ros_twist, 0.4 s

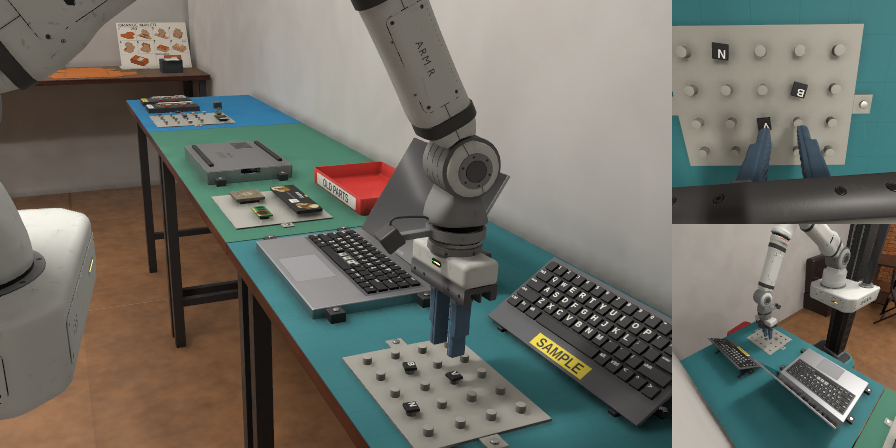R 588 19 850, -1 0 -100, -22 98 0, 26. Base. Camera 275 -680 1256, 22 92 -32, 97 -23 1

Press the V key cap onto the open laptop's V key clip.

twist: {linear: {x: 0.004, y: -0.042, z: -0.054}, angular: {x: 0.01, y: 0.00, z: 0.02}}
gripper: {position: 0.026}
cmd_vel: {linear: {x: 0.000, y: 0.000}, angular: {z: 0.000}}
